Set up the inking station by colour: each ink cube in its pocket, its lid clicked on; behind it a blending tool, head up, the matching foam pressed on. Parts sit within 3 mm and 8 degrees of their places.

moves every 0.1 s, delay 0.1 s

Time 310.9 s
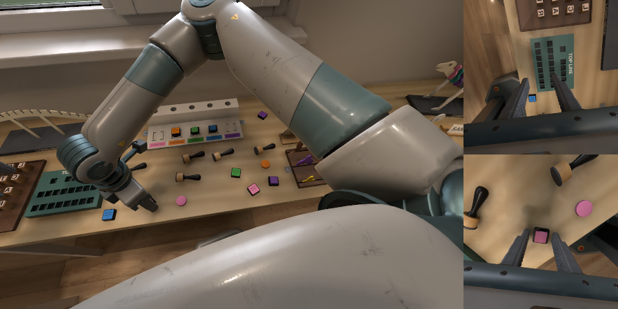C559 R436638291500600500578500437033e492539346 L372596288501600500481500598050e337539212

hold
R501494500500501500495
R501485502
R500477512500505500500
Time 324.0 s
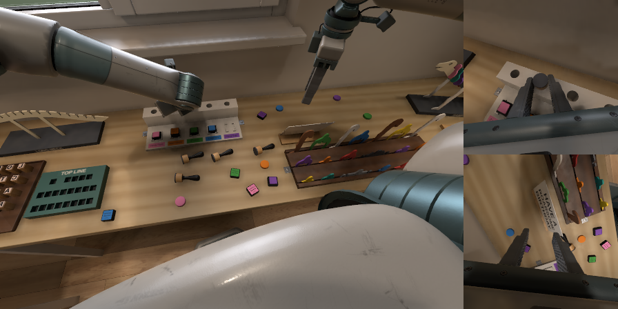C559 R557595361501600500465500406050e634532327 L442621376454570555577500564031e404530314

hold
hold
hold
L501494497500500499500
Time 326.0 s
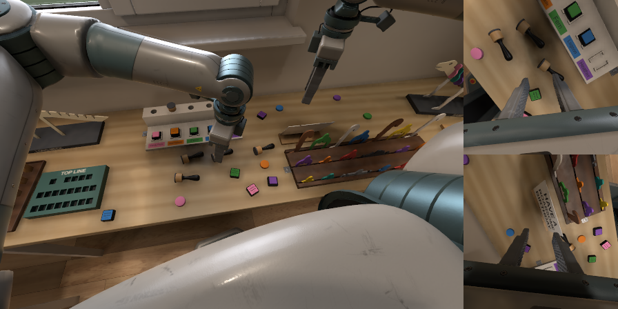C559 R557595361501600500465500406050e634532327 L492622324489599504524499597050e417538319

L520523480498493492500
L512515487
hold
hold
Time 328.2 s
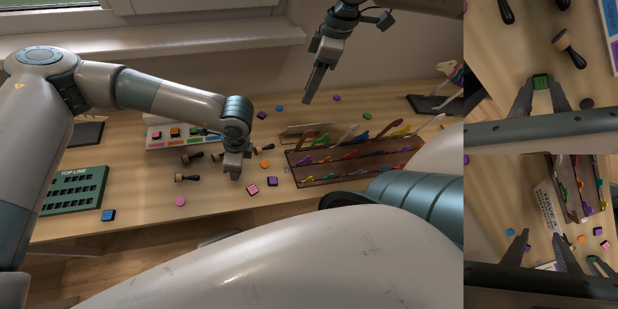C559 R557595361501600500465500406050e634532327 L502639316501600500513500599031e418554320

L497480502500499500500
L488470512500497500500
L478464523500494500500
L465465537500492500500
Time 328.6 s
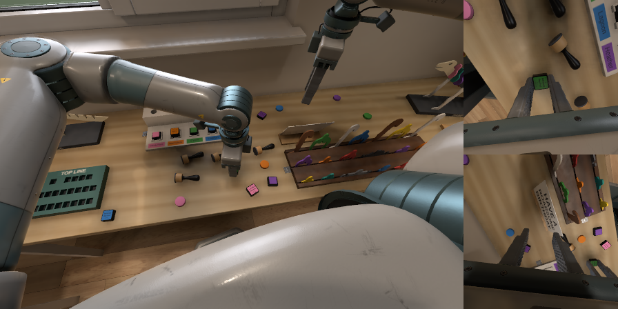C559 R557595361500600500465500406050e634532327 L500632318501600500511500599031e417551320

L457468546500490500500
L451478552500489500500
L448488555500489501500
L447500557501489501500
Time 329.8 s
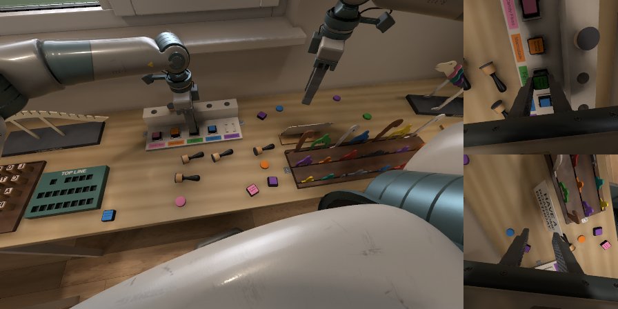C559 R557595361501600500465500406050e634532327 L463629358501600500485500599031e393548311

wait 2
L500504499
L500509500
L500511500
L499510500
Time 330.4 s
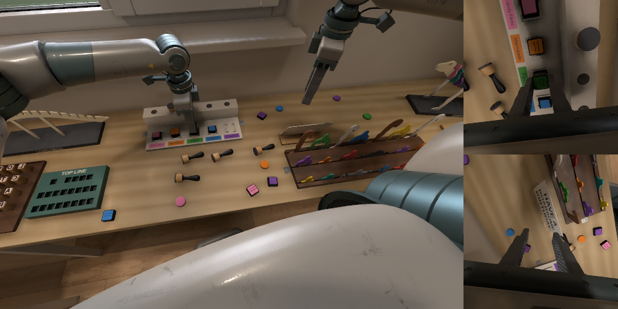C559 R557595361501600500465500406050e634532327 L463630359500600500485500599031e393549311

L499507499
L499507499
L500508499
L500511499
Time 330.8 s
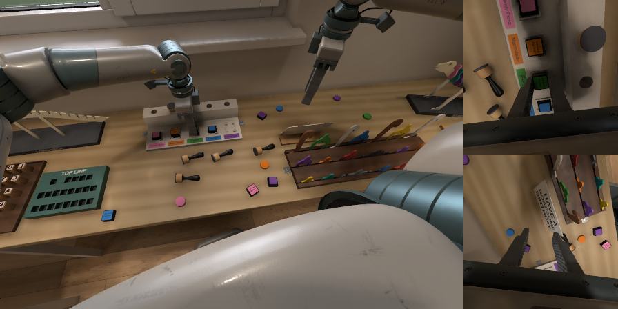C559 R557595361501600500465500406050e634532327 L463634359500600500485500599031e393551311

L500513499
L500516499
L500513499
L499508499
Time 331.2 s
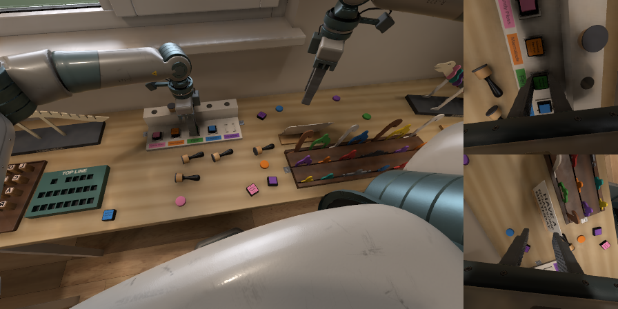C559 R557595361500600500465500406050e634532328 L463634360500600500485500599031e393552312

L499504499
L499501499
L500500499
hold
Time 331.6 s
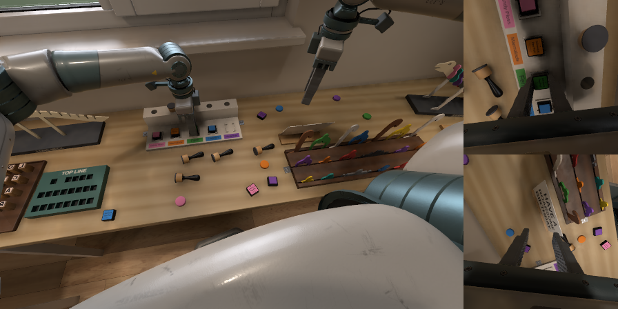C559 R557595362501600500465500406050e634532328 L463634359500600500485500599031e393552312

L500500499
hold
hold
L500500499500500500519
hold
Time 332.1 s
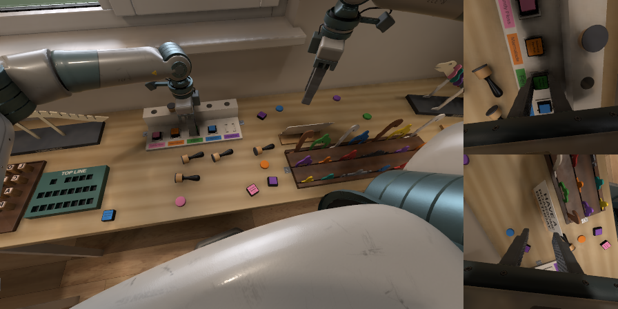C559 R557595361501600500465500406050e634532327 L463634359500600500485500599031e393552311

hold
hold
L499494498
L499485496501500499500
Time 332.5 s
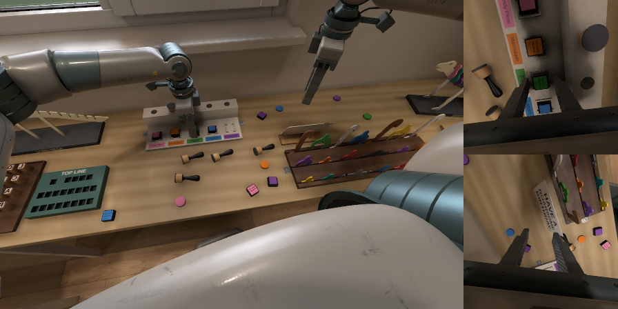C559 R557595361501600500465500406050e634532327 L463635359500600500485500599050e393552311

L498477486501501494500
L496473469502502486500
L493476449503503478500
L489482433503504472500
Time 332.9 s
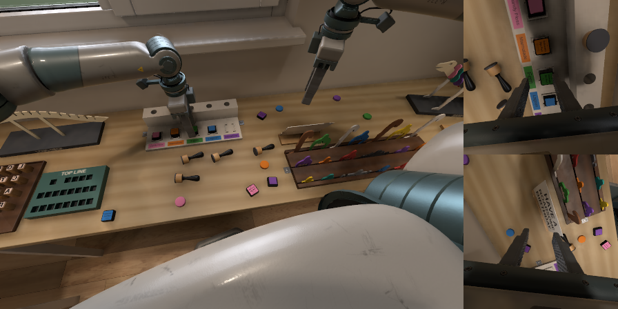C559 R557595361500600500465500406050e634532327 L462628353509600501486500599050e387550308

L488490423503505468500e415532424
L488497419502506467500
L489503422502506469500
L491507432501505472500
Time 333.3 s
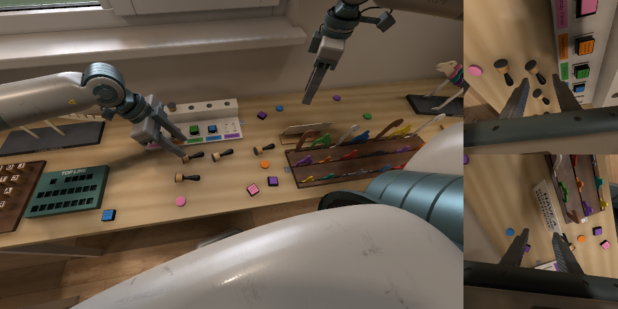C559 R557595361500600500465500406050e635532327 L459624329543590504492499600050e361558286

L492509446500503479500
L494508462500502487500
L496505477
hold
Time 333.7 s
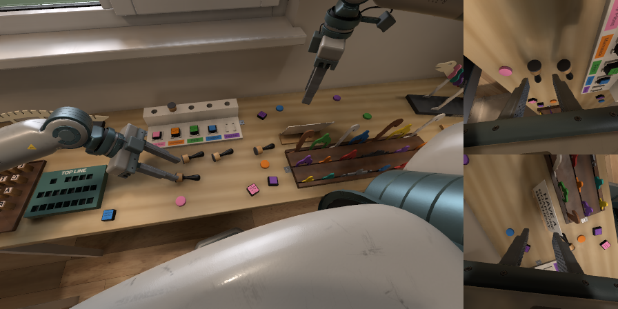C559 R557595361500600500465500406050e635532328 L456627312562578504495499600050e347569261

hold
L500500498
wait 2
L500500499500500499500
L500501499
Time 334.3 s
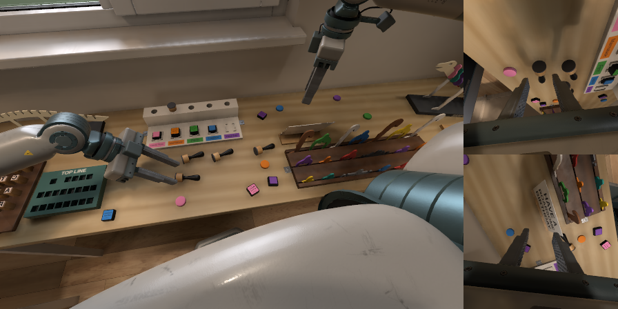C559 R557595361501600500465500406050e635532327 L456627310563578503495500600050e345570258

L500508500
L501516499500501499500
L501521499
L501520499
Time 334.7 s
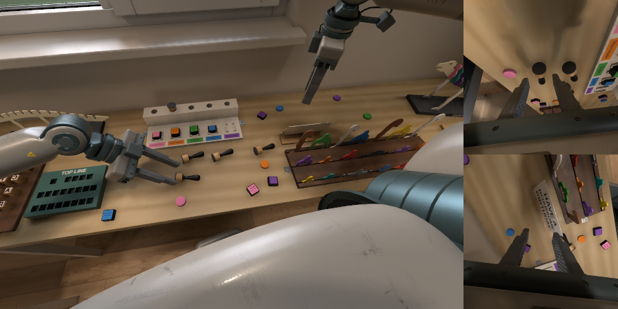C559 R557595361501600500465500406050e635532327 L456630311564577503496500600050e346572258

L500515499500500500500
L500510499
L500506499
hold
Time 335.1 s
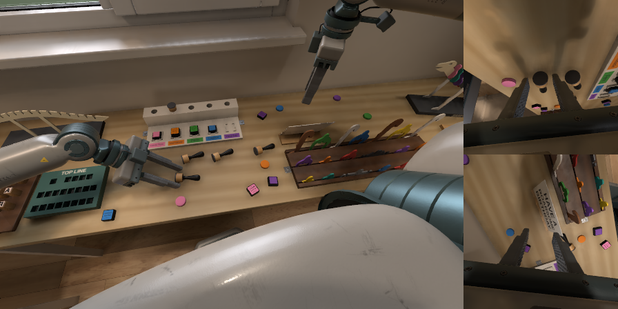C559 R557595361501600500465500406050e635532327 L456636310564577502496500600050e346576257

L500501499
hold
hold
L500500499500500500476
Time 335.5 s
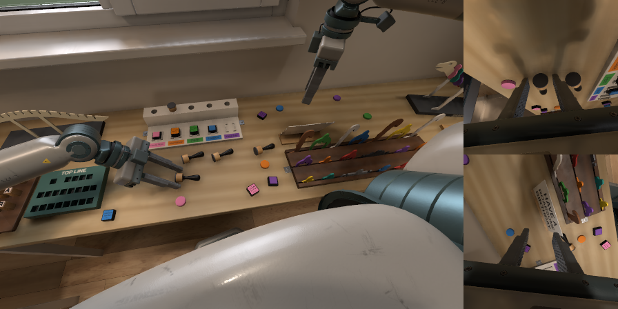C559 R557595361501600500465500406050e635532327 L457637310564577502496500600050e346576257

hold
hold
hold
L499495500500500501500e500493504
L499486500500501502493
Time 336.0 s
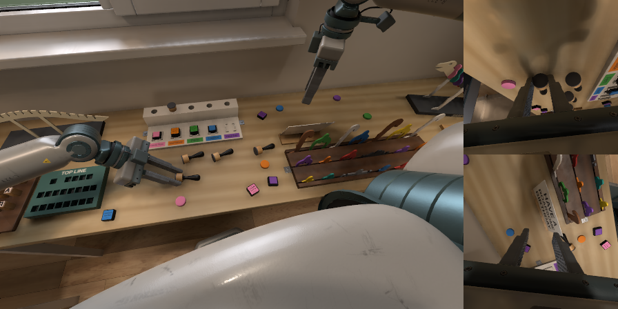C559 R557595361501600500465500406050e635532327 L457637310564577502496500600031e346576257

L499474505501505508504
L499465511501511516500
L498457520502516526500
L498451529503520533500
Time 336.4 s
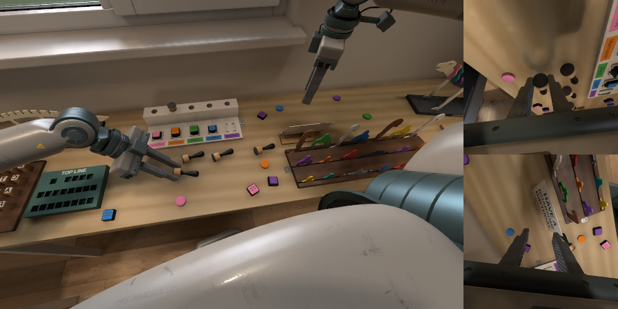C559 R557595361501600500465500406050e635532328 L456628313555583499503500600031e348570264

L498449537506523537500e559422583
L498451545509524538500e569420576
L499457553512524538500
L500465561515524537500
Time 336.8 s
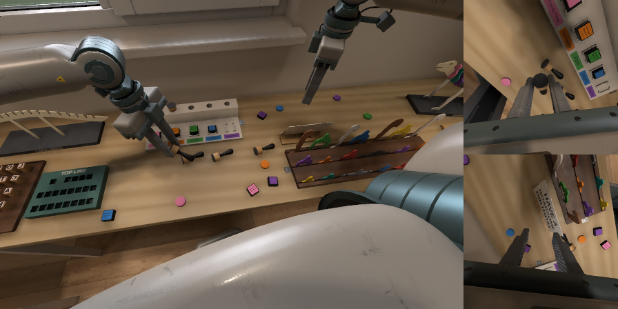C559 R557595361501600500465500406050e634532327 L455612326516599495529500596031e364546290

L502474567518523536500
L503482572520524535500
L505488575523524533500
L506493577525524531500
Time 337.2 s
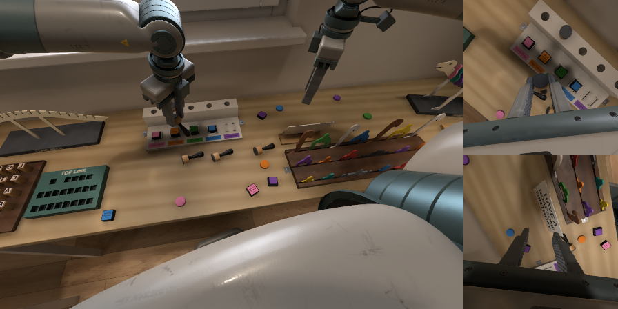C559 R557595361501600500465500406050e634532327 L456604348476596515554500584031e390528307

L507496573525523528500
L507499564524520523500
L506501550519516517500
L505505534512510509500
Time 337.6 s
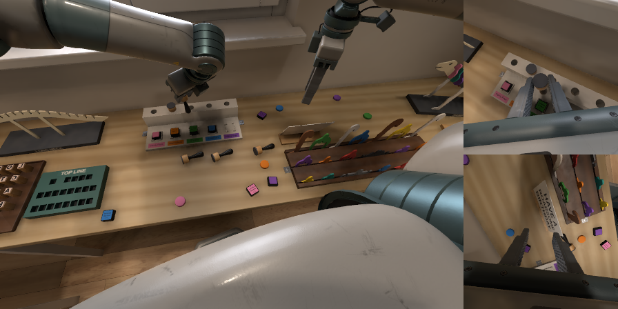C559 R557595361501600500465500406050e634532327 L458603372456576547573501568031e410523314

L503506519506506504500
L501505509
hold
hold
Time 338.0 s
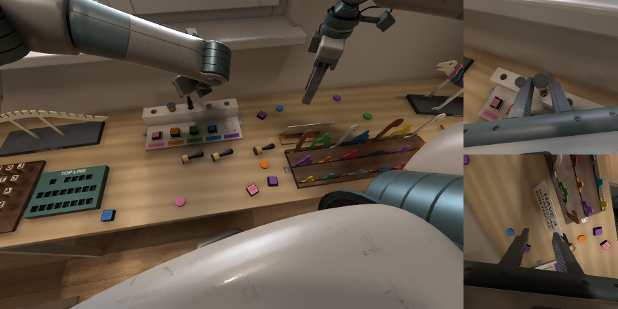C559 R557595361501600500465500406050e634532327 L459605379455570556578500563031e415525316

hold
L499503498
L499506498
L499510498
L500513498
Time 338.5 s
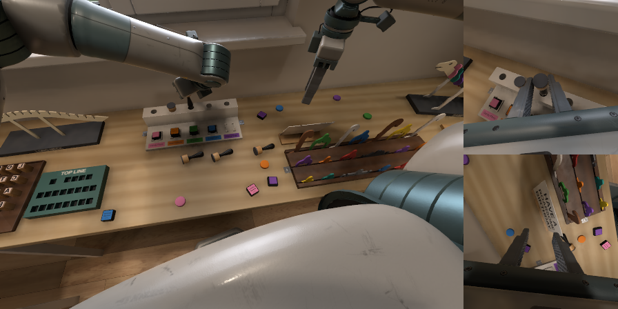C559 R557595361501600500465500406050e634532327 L459606379455570556578500563031e414526316

L500518498
L500523498
L499526499
L499526499
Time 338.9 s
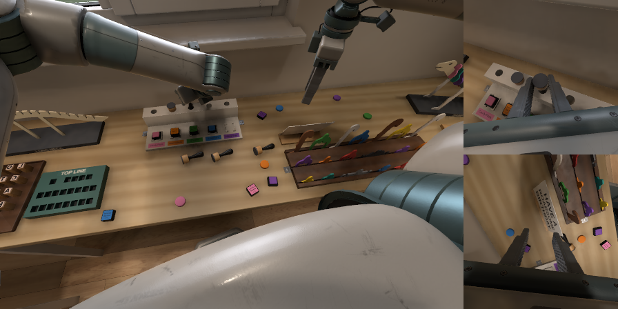C559 R557595361501600500465500406050e634532327 L459613379455570556578500563031e415529317

L499522499
L499516499
L500510498
L500506499
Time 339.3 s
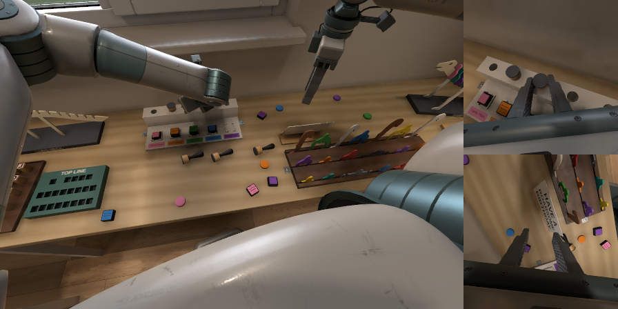C559 R557595361501600500465500406050e634532327 L459620379455570556578500563031e416535319

hold
hold
hold
L500500499500500500519
hold
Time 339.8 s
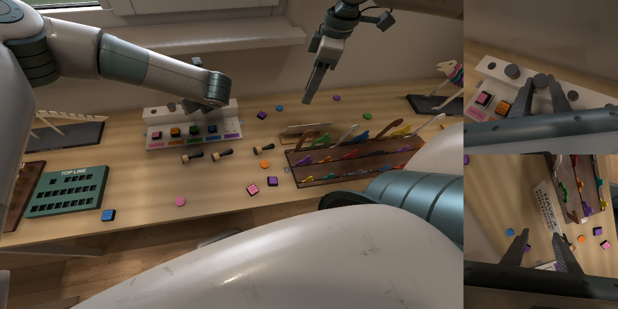C559 R557595361501600500465500406050e634532327 L459621379455570556578500563031e416536319

hold
L499499498
L501495496
L504487493500501499500
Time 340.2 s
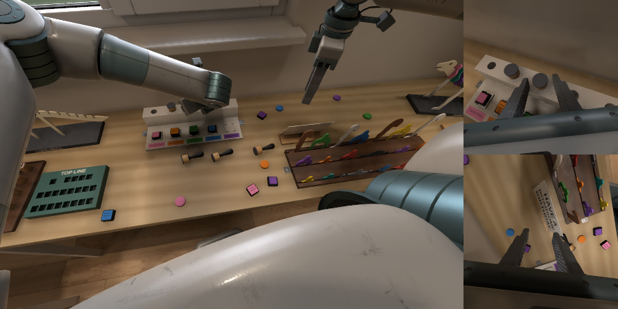C559 R557595361501600500465500406050e634532327 L459621379455570556578500563050e416536319

L513479486498505498500
L526474478496511497500
L541475468492518495500
L554478459490523495500
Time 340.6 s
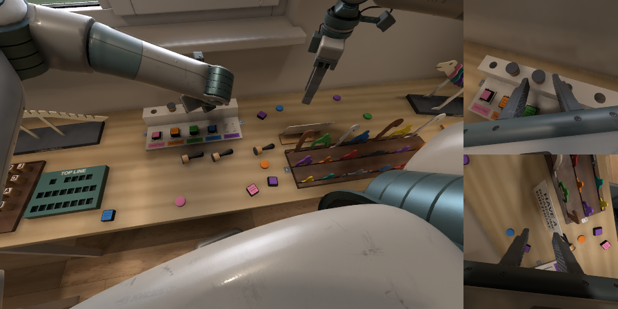C559 R557595361501600500465500406050e634532327 L464615374461572557582500557050e416532318

L562484454489526494500
L566489451488527495500
L567495449487527496500
L567501448487527497500
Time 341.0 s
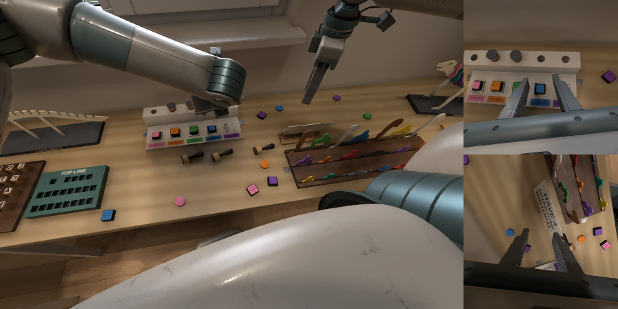C559 R557595361501600500465500406050e634532327 L485610360482581556595500530050e417526317

L567509448487527498500e528503506
L564519449487527499500
L561529451486527500500
L557538453486528501500
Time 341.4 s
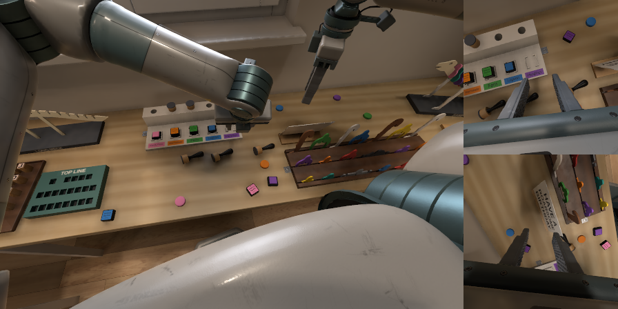C559 R557595361501600500465500406050e634532327 L507613343500589546600501499050e426525319

L550541458487526501500
L542540464489523501500
L531533472492517501500
L521523480
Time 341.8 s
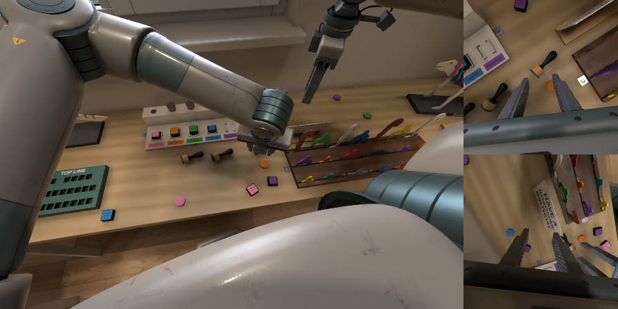C559 R557595361501600500465500406050e634532327 L524627330509595531596500471050e437535322

L512514488498504500500
L506506494
hold
hold
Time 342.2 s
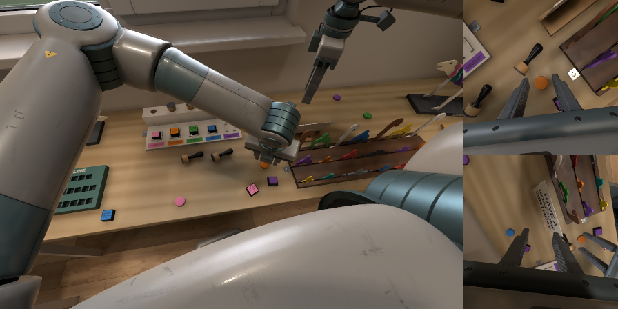C559 R557595361501600500465500406050e634532327 L528632326511596528594500465050e442540323

hold
L499505499500501500500
L498512499
L498516499501501500500
L499514499
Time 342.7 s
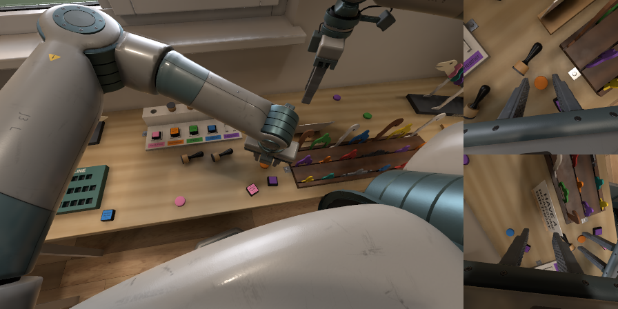C559 R557595361501600500465500406050e634532327 L528634326511596527593500464050e442541323

L499510499
L500506499
hold
hold
